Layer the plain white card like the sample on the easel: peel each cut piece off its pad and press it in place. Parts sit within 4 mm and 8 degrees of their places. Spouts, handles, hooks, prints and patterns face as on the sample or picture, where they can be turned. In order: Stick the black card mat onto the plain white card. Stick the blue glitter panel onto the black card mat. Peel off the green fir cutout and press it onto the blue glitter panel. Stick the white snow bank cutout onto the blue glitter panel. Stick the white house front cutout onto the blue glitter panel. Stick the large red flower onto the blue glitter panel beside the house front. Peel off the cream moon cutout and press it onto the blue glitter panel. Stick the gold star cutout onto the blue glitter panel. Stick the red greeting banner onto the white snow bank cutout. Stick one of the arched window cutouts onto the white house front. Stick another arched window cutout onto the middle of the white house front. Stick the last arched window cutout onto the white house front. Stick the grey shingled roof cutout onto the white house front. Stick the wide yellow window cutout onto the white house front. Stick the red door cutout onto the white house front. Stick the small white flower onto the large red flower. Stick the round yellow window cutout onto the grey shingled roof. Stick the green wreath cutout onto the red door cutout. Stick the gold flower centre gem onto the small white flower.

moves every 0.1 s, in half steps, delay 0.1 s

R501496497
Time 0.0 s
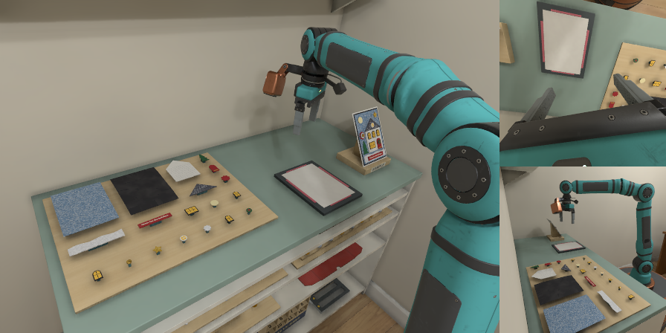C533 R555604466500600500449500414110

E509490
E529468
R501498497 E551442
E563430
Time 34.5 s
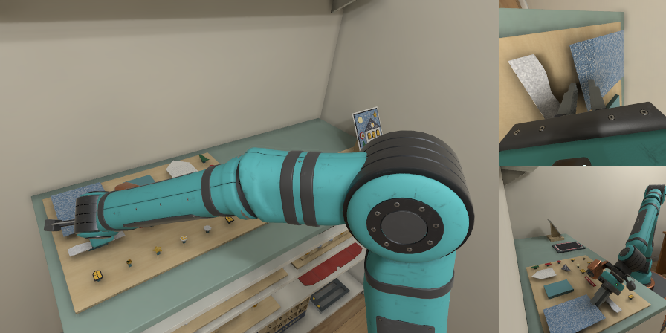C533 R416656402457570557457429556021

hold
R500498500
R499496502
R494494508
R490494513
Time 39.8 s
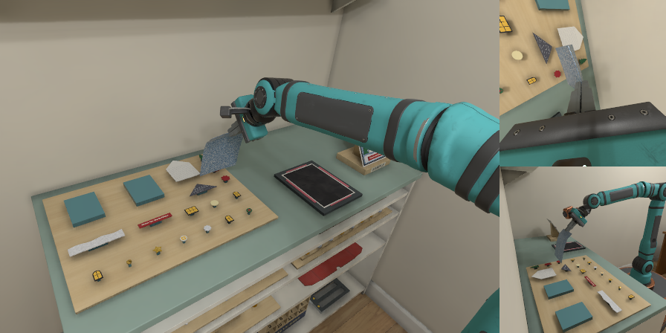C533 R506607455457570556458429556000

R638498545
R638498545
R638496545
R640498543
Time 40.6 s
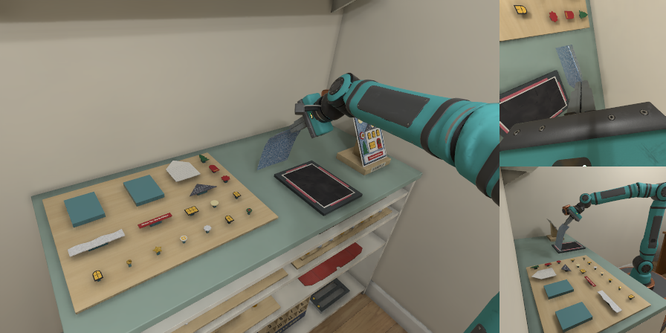C533 R551608470457570556458429556000

R619526538
R595524530
R569516521
R543508512
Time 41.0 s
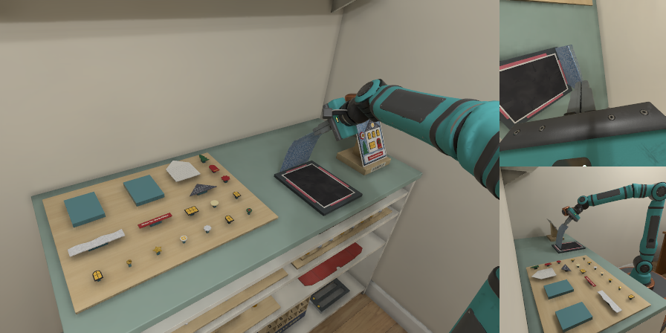C533 R568613476457570557458429556000

R524504505
R512500501
hold
hold
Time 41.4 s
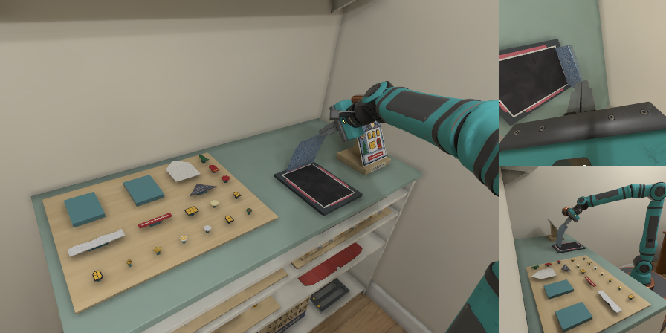C533 R571613477457570557458429556000

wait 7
R501496496
R499496494
hold
hold
hold
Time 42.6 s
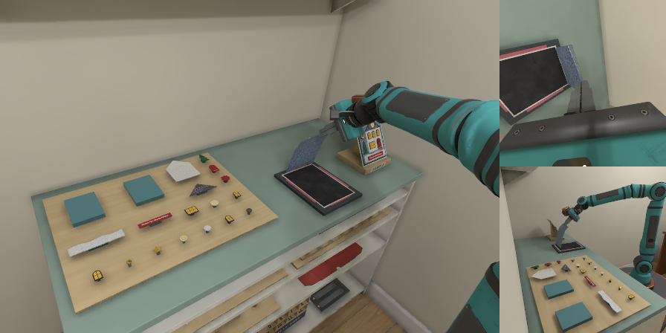C533 R571613476457571557458429556000

R503512492
R509526484500502500500
R522538464
R536540445
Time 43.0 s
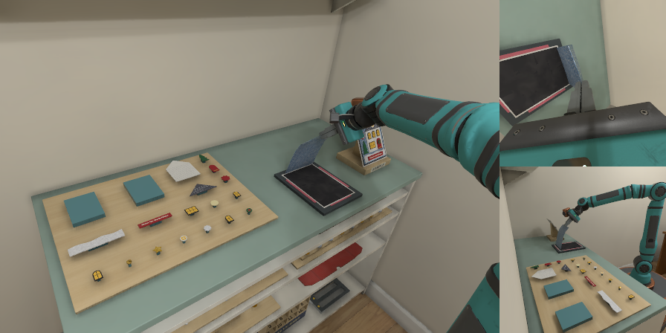C533 R572617475458571557458429557000

R546544435500500500500
R547546436
R542552444
R536554452
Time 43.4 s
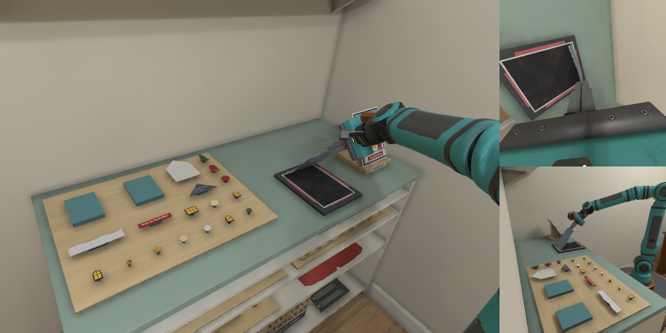C533 R580625465458570557458429557000

R528552459
R524548468
R516538475
R511530481
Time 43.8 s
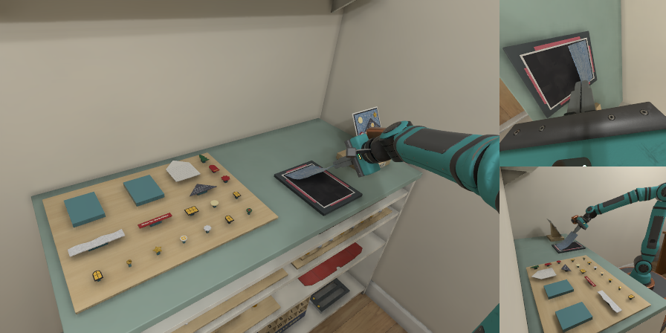C533 R584633459458571557458429557000

R508518489
R506510492
hold
hold
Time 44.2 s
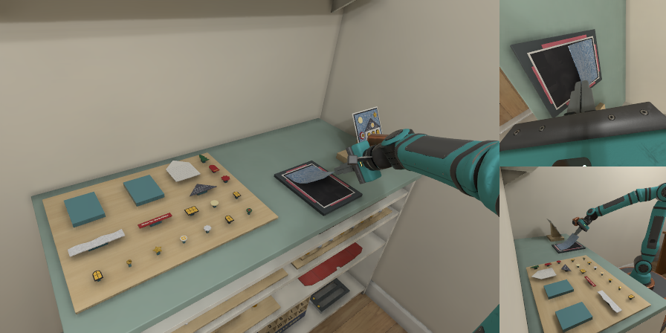C533 R585636458458571557458429557000

hold
R500502500
R500506500
R501514498
R505520494
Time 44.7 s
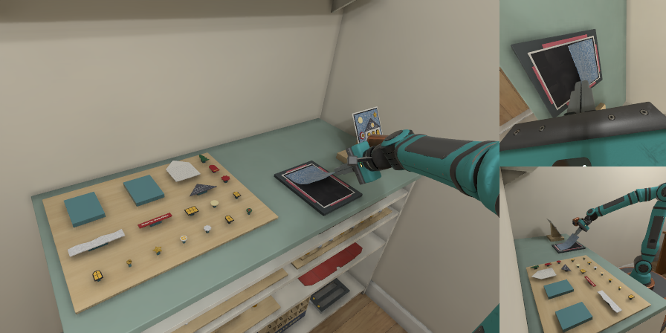C533 R585637458458571557458429557000

R507526490
R509532487501500498500
R508538486
R509544484
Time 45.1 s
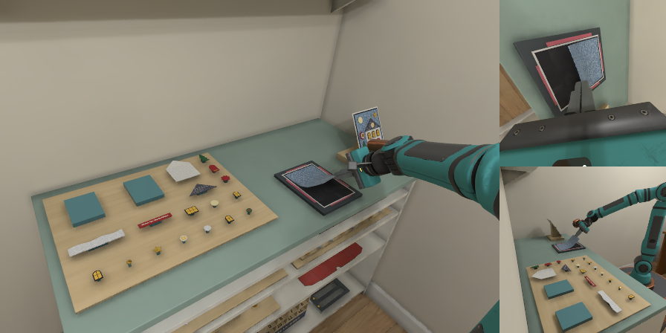C533 R586641457458571557458429557000

R508542486
R507538488
R506526492
R505516494
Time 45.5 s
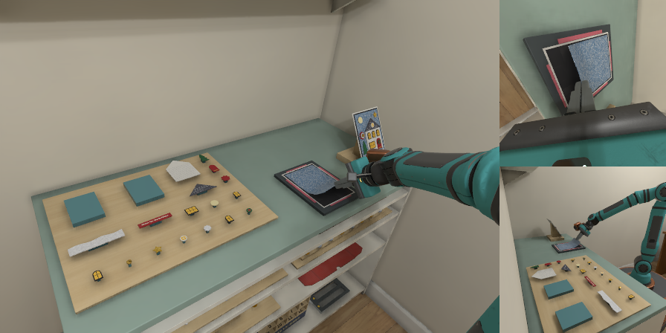C533 R587649455458571557458429557000

R504508495
hold
hold
hold
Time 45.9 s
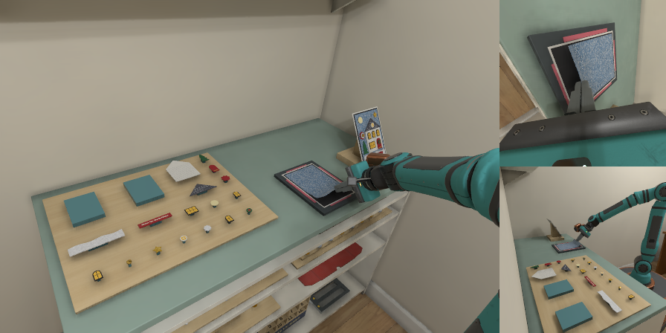C533 R587651455458571557458429557000

R500498497500500500513
hold
hold
R501496498
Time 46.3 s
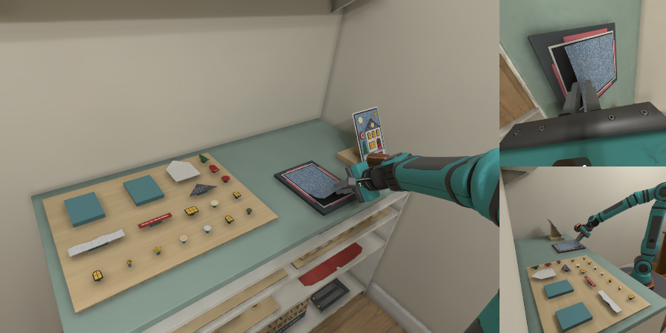C533 R587651455458571557458429557013

R501498498
R504504495
R506510489
R507514488
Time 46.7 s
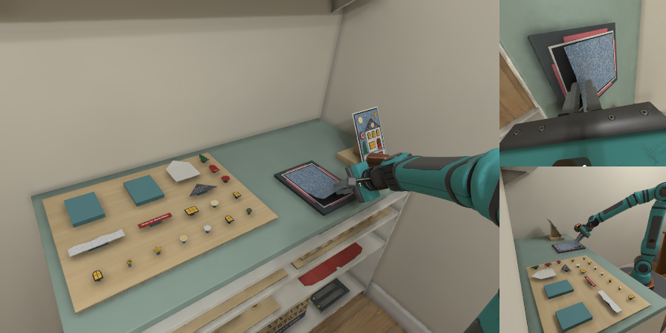C533 R588651454458571557458429557013

R508514486
R514510478
R519502472
R517488475
